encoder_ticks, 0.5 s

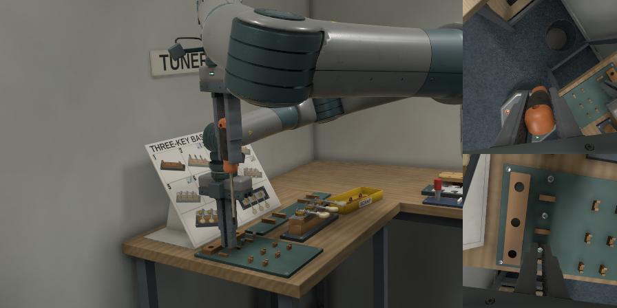R joints 77 -6 -92 62 -102 83 -13, 637 135 36, 0 0 -100, -99 14 0, 8. L joints 97 62 -79 118 101 -104 111, 503 350 299, -1 -1 -100, 80 -59 0, 33. Torso joints 788. Base. Camera 66 1153 475, 47 -86 -19, -88 -46 -6
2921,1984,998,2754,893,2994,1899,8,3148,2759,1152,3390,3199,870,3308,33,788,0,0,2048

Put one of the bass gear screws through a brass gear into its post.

2959,2139,1014,3035,912,3041,2018,0,3148,2758,1152,3390,3200,870,3309,23,788,0,0,2048
